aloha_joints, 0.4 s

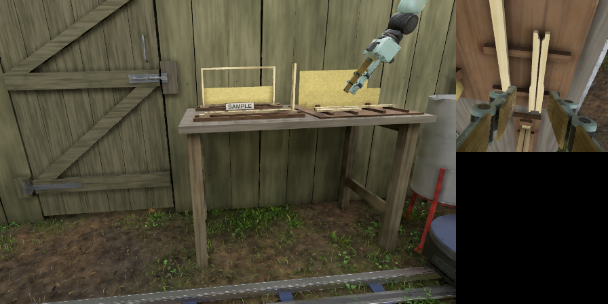R joints 60 24 138 -63 -24 24, 457 -494 931, 53 -21 -82, 31 95 -4, 50. Torso joints 40. Base. Camera 1434 490 1007, -31 -90 -30, -94 33 -3
[1.043, 0.418, 2.416, -1.102, -0.410, 0.414, 0.28, 0.040, 0.000, 0.000, 0.000]

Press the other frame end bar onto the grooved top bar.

[1.087, 0.471, 2.407, -1.227, -0.471, 0.440, 0.28, 0.040, 0.000, 0.000, 0.000]
